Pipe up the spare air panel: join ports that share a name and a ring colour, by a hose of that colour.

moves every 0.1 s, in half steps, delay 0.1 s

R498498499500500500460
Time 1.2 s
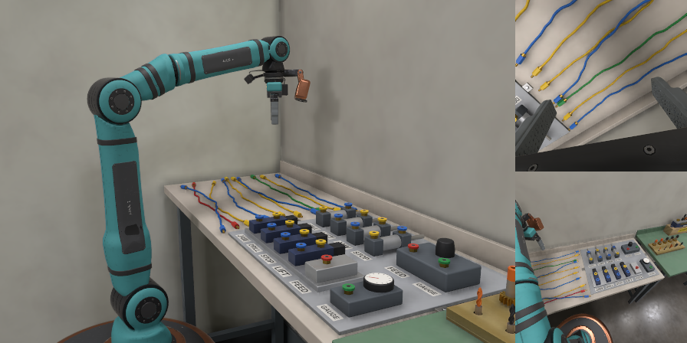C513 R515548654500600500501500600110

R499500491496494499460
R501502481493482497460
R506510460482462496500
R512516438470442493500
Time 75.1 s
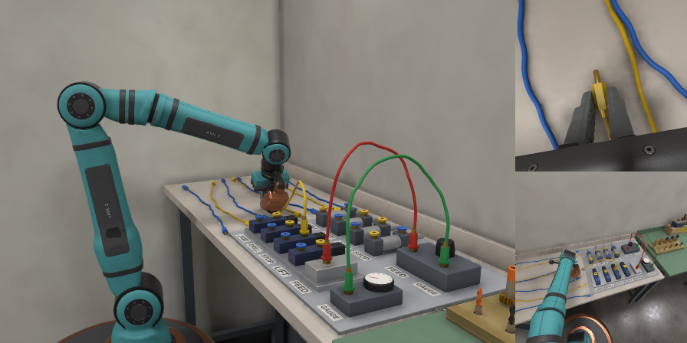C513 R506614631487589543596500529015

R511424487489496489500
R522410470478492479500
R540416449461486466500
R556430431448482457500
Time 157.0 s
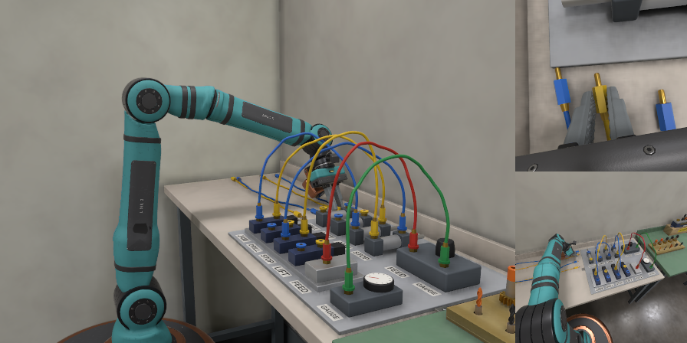C513 R561611611525588459414500448015

R404422460534528478500
R378436450550542469500
R360450441561552467500
R351456440568558468500
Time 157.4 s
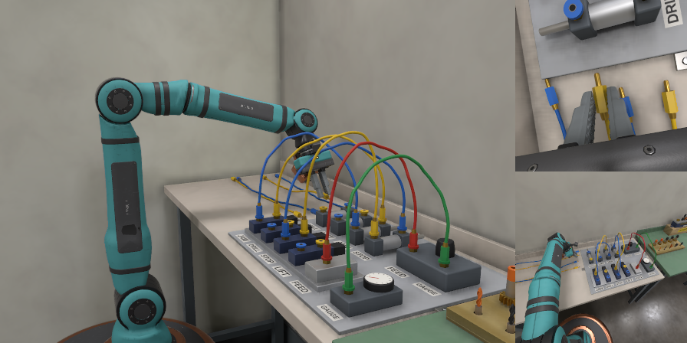C513 R548599606529591469409516461015

R350460440572560472500
R351462442574558474500
R358464445572556480500
R368466449568552485500
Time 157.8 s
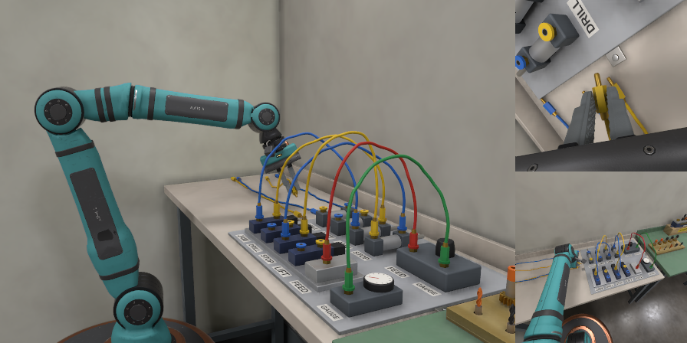C513 R524593596539592495408539504015

R383470454561546491500
R397474462553538494500
R410476467548532497500
R418478469544530497500
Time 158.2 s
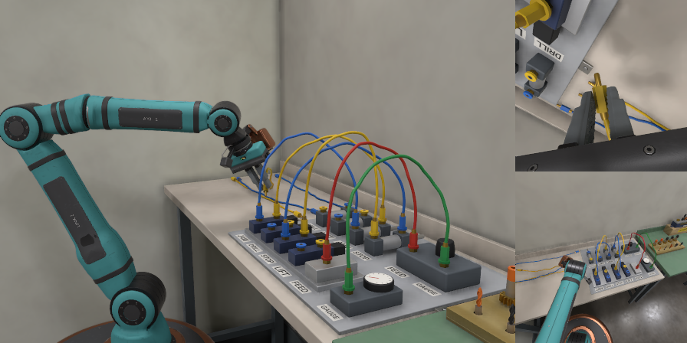C513 R504588588547587516417537542015

R426480470540528500500
R434482471536524501500
R442486472533520502500
R445486471532520501500
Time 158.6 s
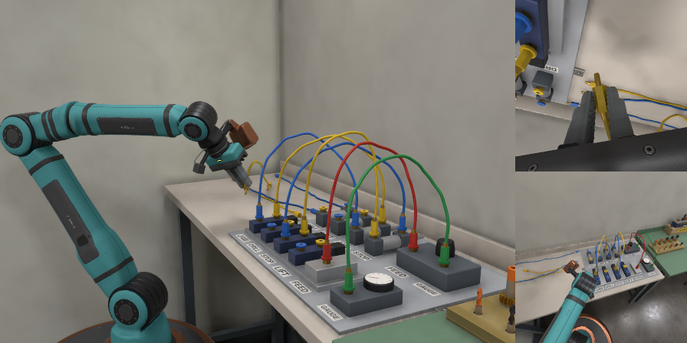C513 R491584583552581529426525563015

R447486472532520501500
R456486462530518500500
R472488449528516500500
R486492435523516500500
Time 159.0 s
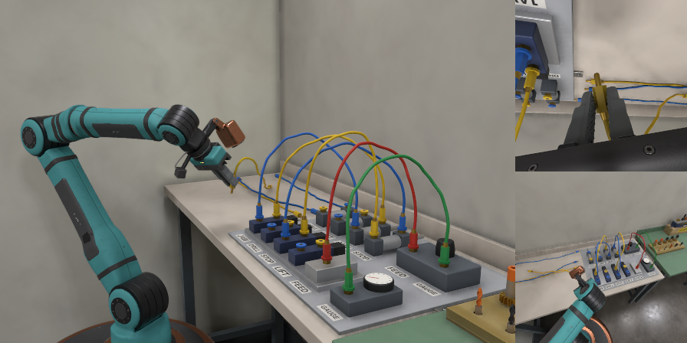C513 R482582578556575537434513574015

R495492428522516499500
R507494413518516496500
R529498389515514493500
R550500365510514491500
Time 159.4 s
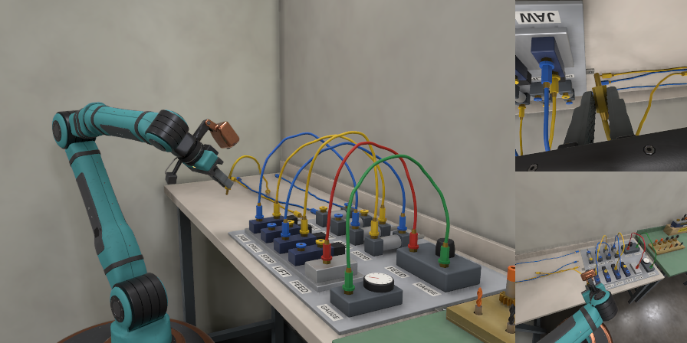C513 R481580567560569541441503581015

R562504350509514488500
R567502348507516488500
R567502348507516486500
R567502348507516486500
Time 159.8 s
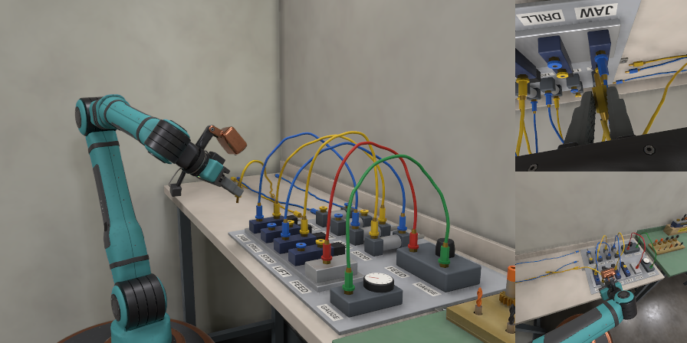C513 R490581545567562540448502585015

R568502346507514486500
R567502348508514484500
R568502350508514484500
R576502370507514486500
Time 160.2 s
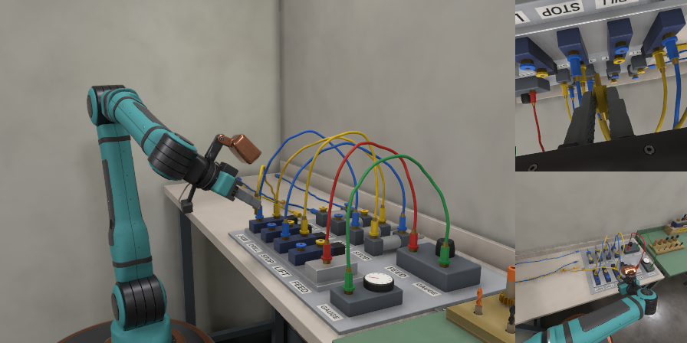C513 R501581520575555537455502589015

R589506405506510489500
R600508450503508491500
R605512492
R605514522
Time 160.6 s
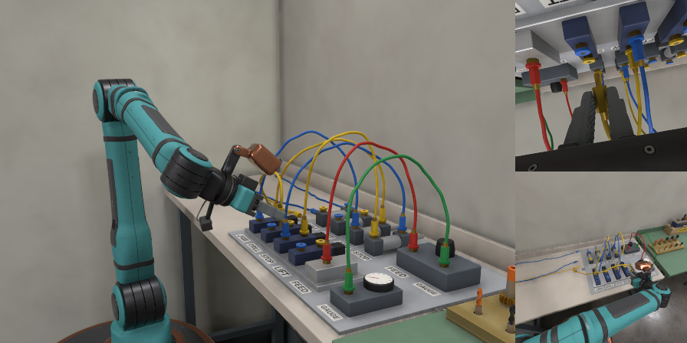C513 R515582502580549534460501592015

R600516535
R585520536
R556530527
R530530517
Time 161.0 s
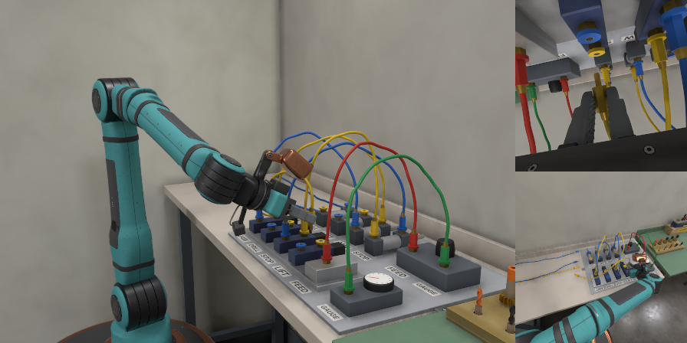C513 R532586505581548533461502592015

R511520511500500500500
hold
hold
hold
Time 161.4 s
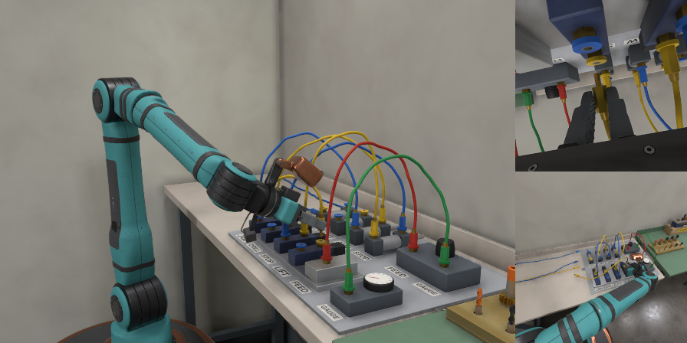C513 R536590507581547533461502592015

hold
hold
hold
R498498506
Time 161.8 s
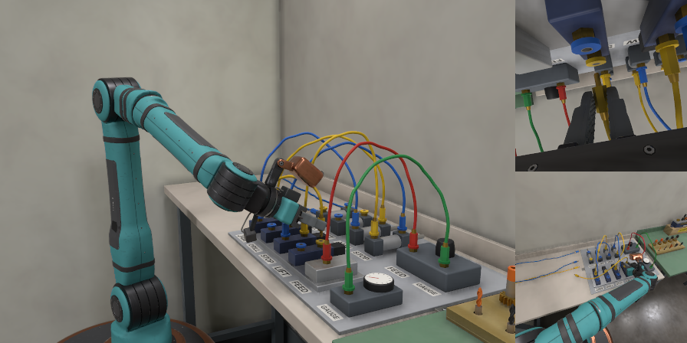C513 R536590508581548533461501592015

hold
hold
hold
R497496501
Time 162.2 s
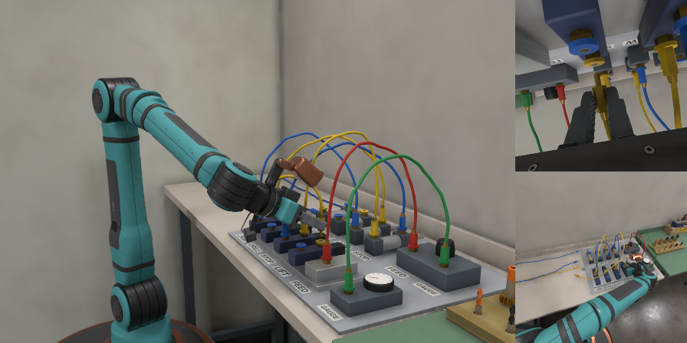C513 R536590508581548533461501592015

hold
hold
R497502501503500499500
R497508501
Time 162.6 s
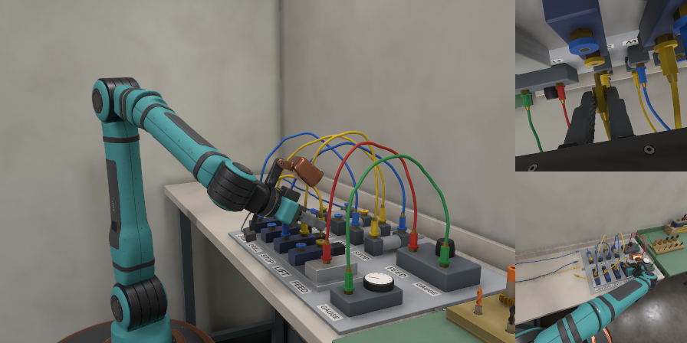C513 R536590508581548533461501592015

R499514502
R499516502
R499518502
R499520502
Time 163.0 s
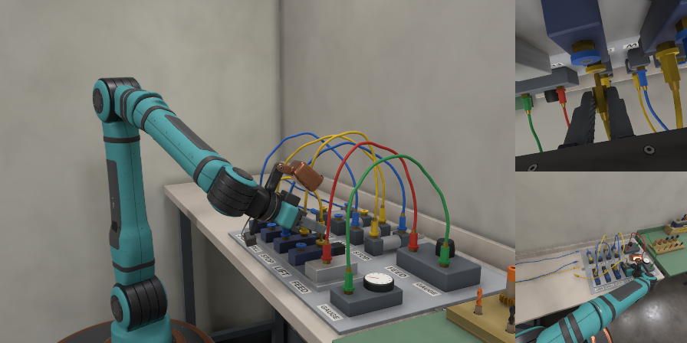C513 R536592508582547534461500592015

R499528502499500504500
R501536503497500507500
R503536503497500509500
R503534503
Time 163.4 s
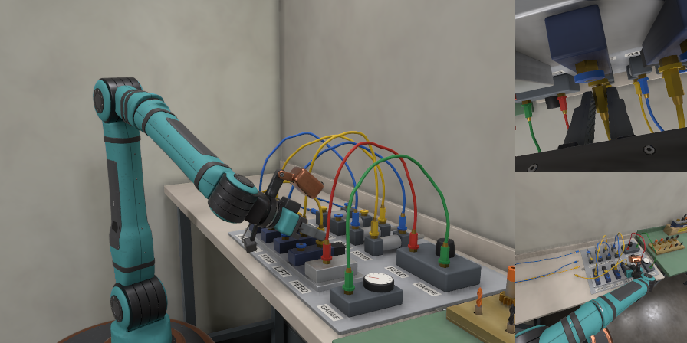C513 R536596508581548534461500592015

R503530503497500507500
hold
R501514503499500504500
R499498502502500501500
R497494501503500499500
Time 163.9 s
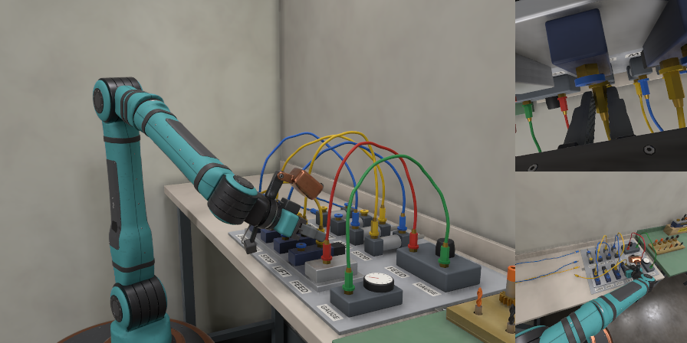C513 R536596508581547534461501592015

R497492501
hold
hold
R499492502499500497511
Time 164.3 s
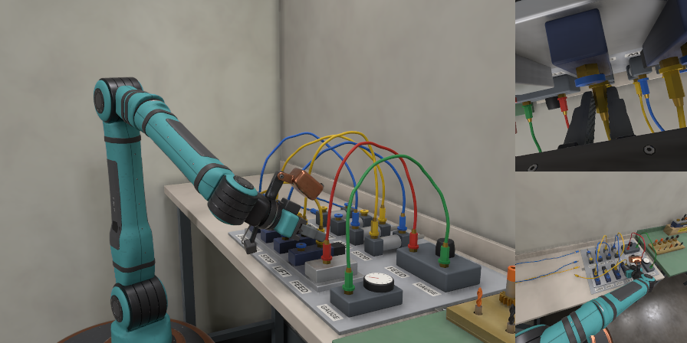C513 R536596508581547534461500592015

hold
hold
R497498501500500500500
hold
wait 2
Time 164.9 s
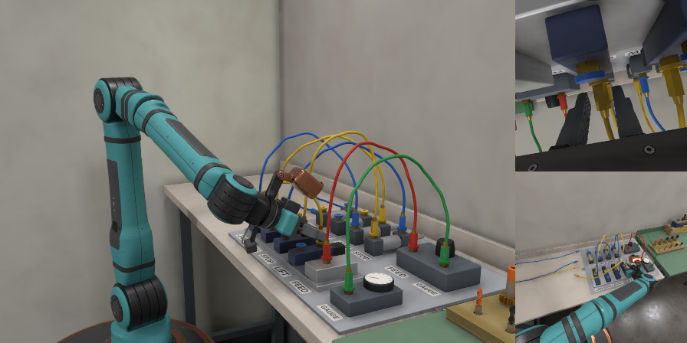C513 R536596508582547534461500592026

R481488495
R460476487
R429462480499500502500
R405452475499500504500
R380446479497500507500
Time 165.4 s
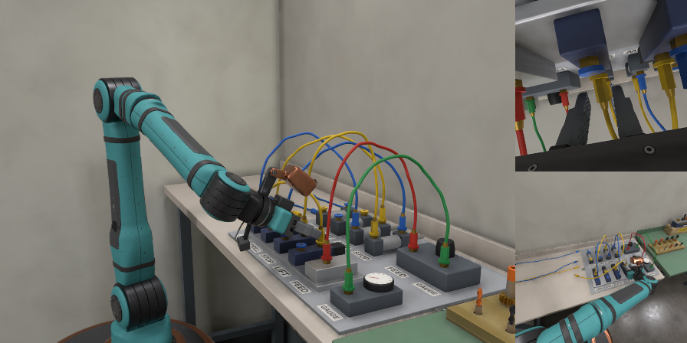C513 R530593506581547534461500592026

R364442492496500511500
R369446532494504515500
R384452576494506517500
R405458616493508519500
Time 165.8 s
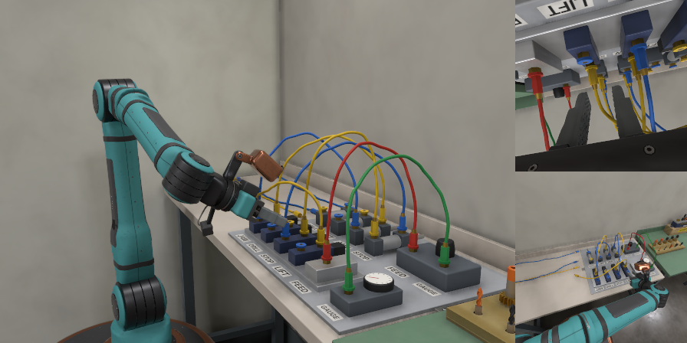C513 R511584504579551533462500592026

R422464640495510519500
R433468650496512518500
R437470652496512518500
R439470652494512517500
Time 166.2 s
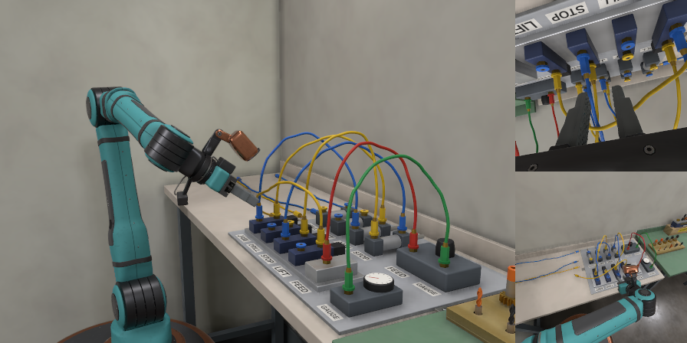C513 R497578524575560527467499594026

R440470650494512515500
R441472640495512513500
R446476629497510514500
R454478613501512513500
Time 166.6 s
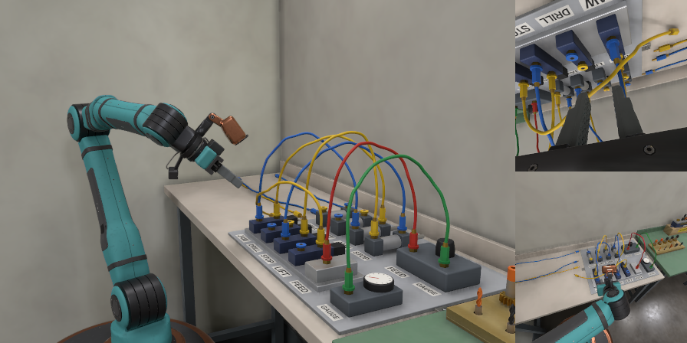C513 R488574549571568519474500597026

R464484596507516515500
R471488579515522516500
R476490570519526518500
R483494562526532521500
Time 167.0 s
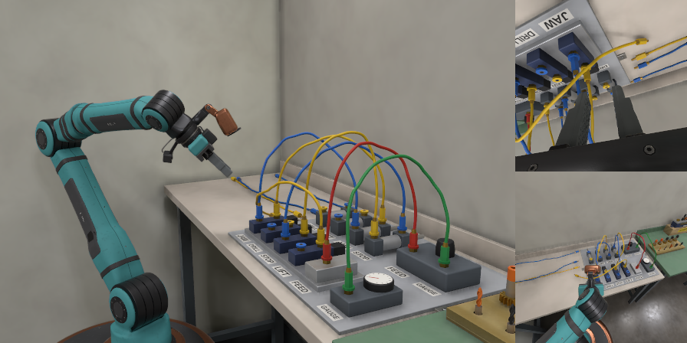C513 R481571566566573515483495598026

R492502550541548528500
R503510537553562535500
R512516530564576541500
R519518524566584546524
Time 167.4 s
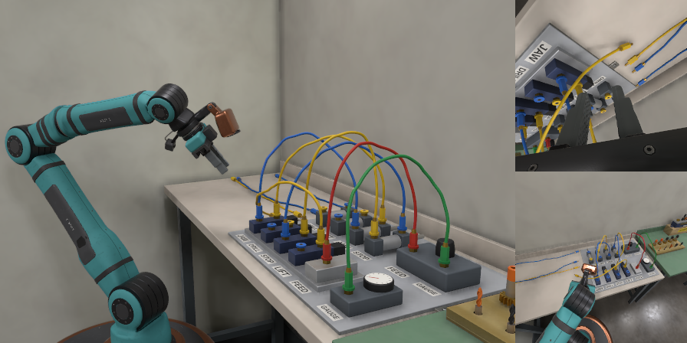C513 R479571576559579515509475596026

R529524526565590548500
R539528527562592551500
R551534534558594551500
R564540539553594552500
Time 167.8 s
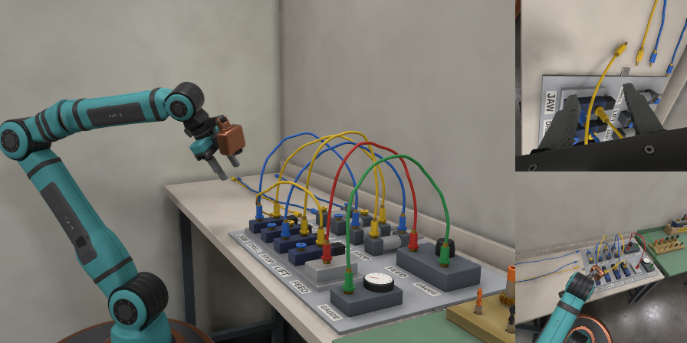C513 R483575580546587520559453565050

R578546544548596554500
R588552550545598557500
R594556552542600558500
R591560553537594556500
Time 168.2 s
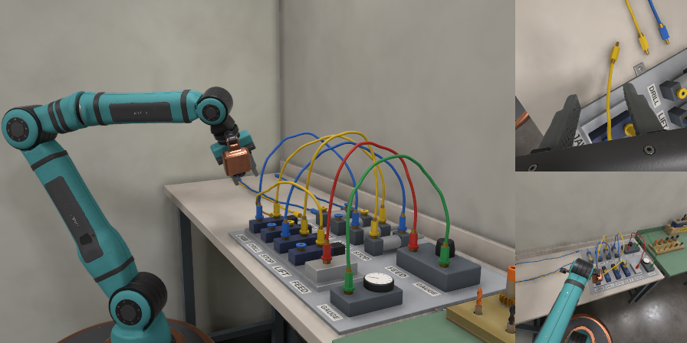C513 R494582587531592525593466510050

R579562546529582549500
R555562535519556535500
R531558525510532519500
R512540513
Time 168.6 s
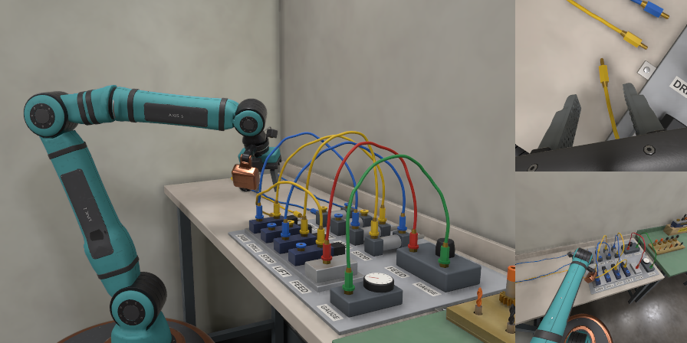C513 R508592594517594530592496461050

hold
R499506502500502500500
R500500500
hold
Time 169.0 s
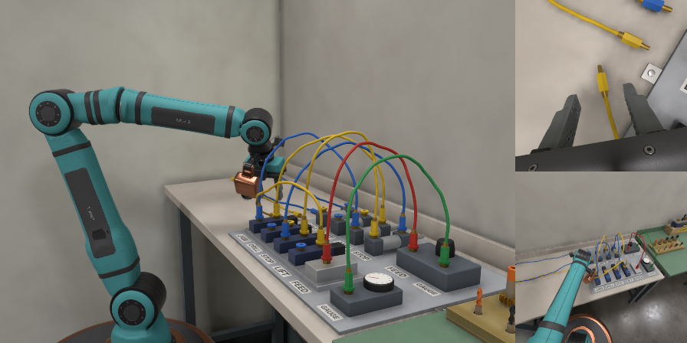C513 R510597596516594531590499456050

R498498499500500500474
R497508501
R499524502
R500542504503500499500
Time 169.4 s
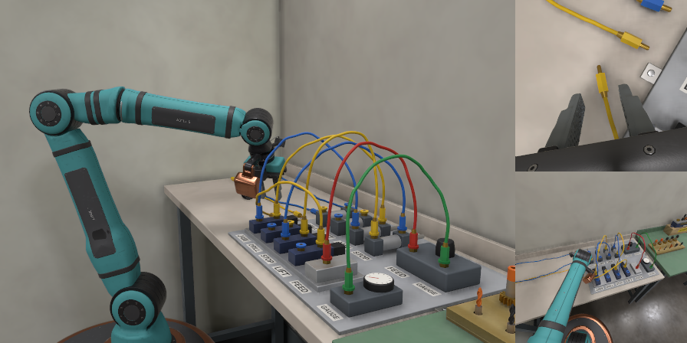C513 R510598596516594531589500455030

R502558505
R504560508
R504554508
R503542510501500498500
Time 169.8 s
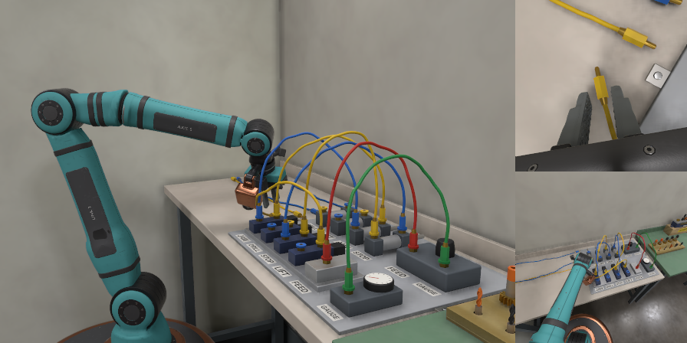C513 R511606597516593532589500455024

R503536510
R501526509
hold
hold
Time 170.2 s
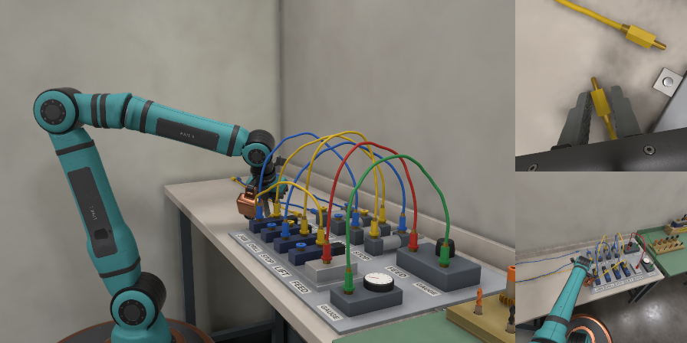C513 R511613598517593532589499455024

hold
R498498499500500500476
hold
hold
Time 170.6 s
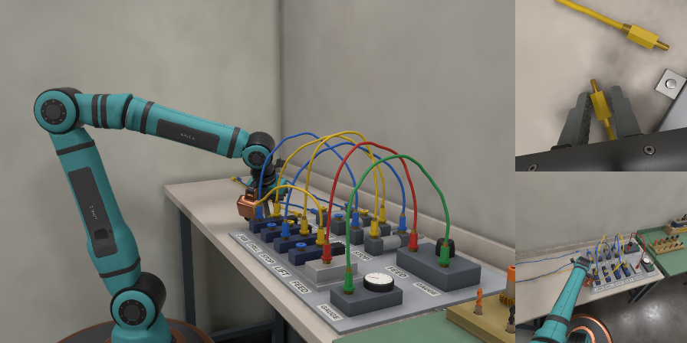C513 R511614599517593532589499455023

hold
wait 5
R499498497
hold
hold
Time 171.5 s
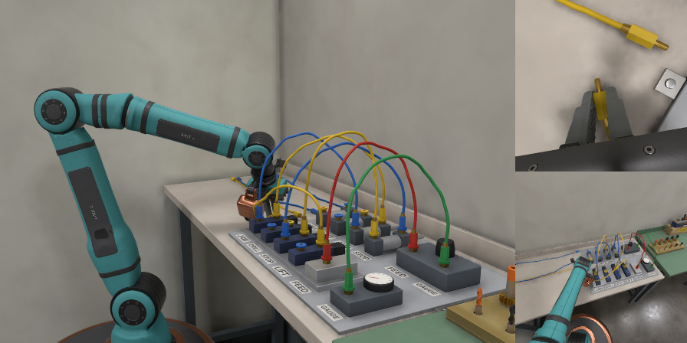C513 R511614599517593532589499455013

hold
R497498501500500500510
R497498501500500500507
hold
hold
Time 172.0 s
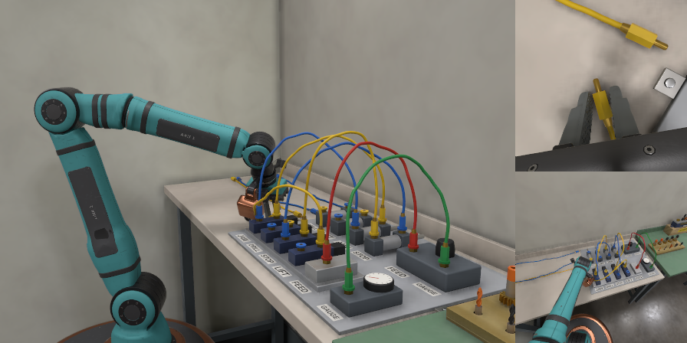C513 R511614598517593532589499455020

hold
hold
R498482499
R499464497
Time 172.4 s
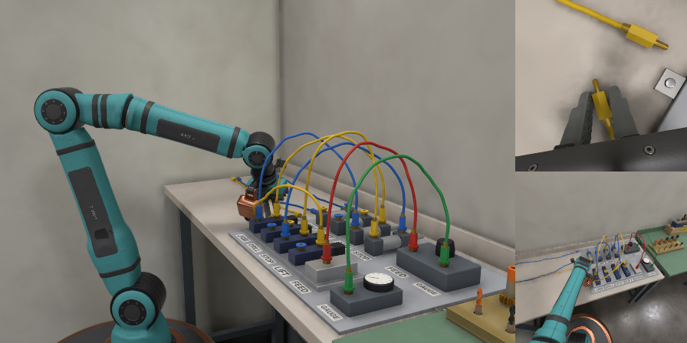C513 R511614599517593532589500455020

R494438493
R492424488500500500530
R487424482
R487438482
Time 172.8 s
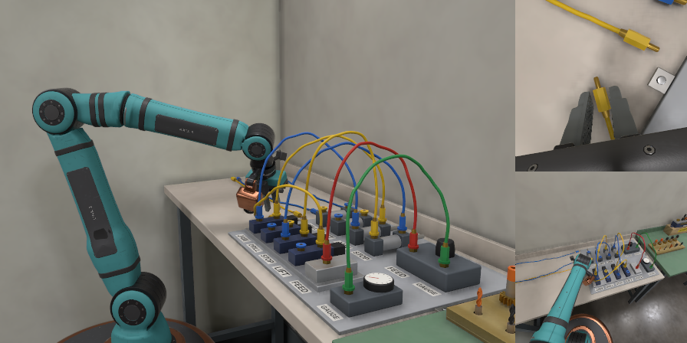C513 R511606598517593532589499455023

R490460488
hold
hold
R498496499
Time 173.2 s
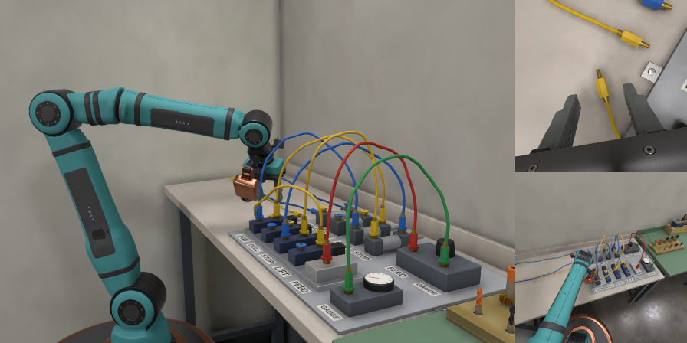C513 R509598595517593532589500455050

hold
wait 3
R498512499503502497474
R498528499508506496500
R496548499511510493500
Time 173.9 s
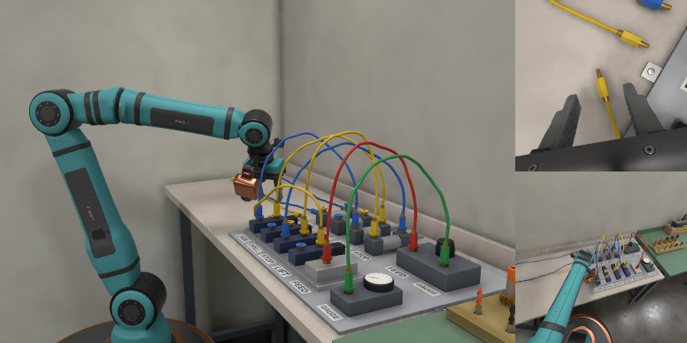C513 R510598595517593533589500455045

R497558501514512492500
R499558504511510493500
R500550506508506495500
R503540510
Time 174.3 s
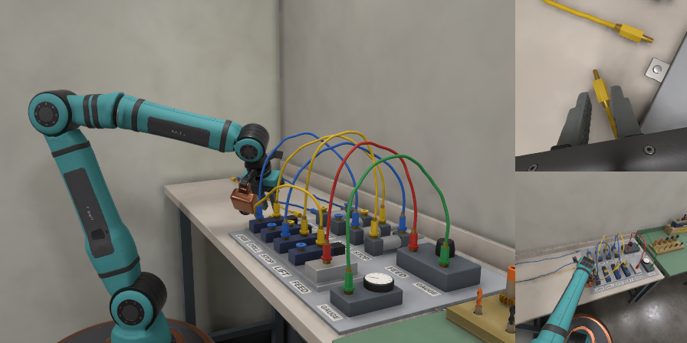C513 R510607595522590538587500450024

R505532510
R504520508
hold
hold
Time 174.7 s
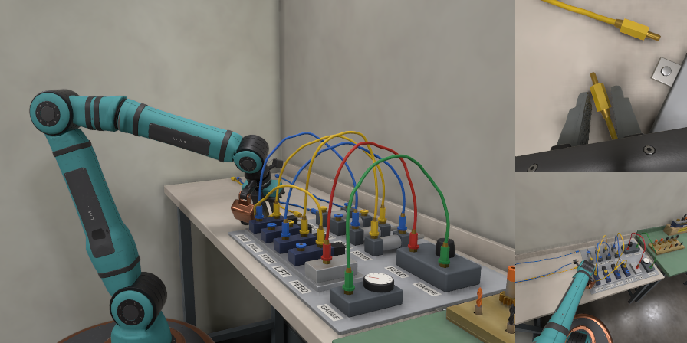C513 R510613597524589539586499449024

hold
R497498501500500500476
hold
hold
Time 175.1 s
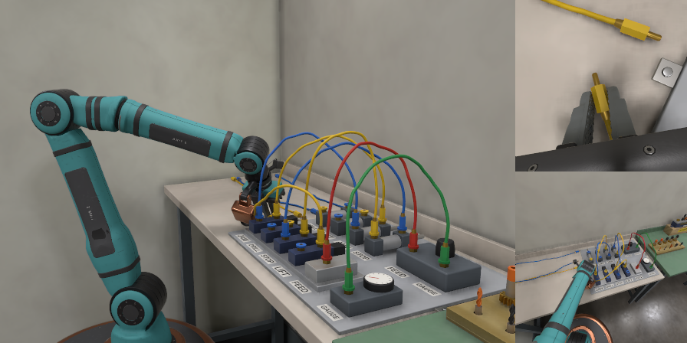C513 R510614597523589539586499449015

R498498499
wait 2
R500474500
R502448501496500499500
R517416500484492496500
R538398501467482492500
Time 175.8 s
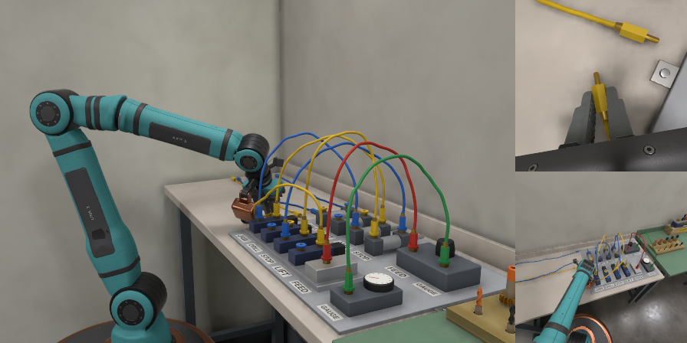C513 R511611597523589539586499449014

R568396502443470487500
R595402503424458487500
R614408504411450488500
R625408504402446493500
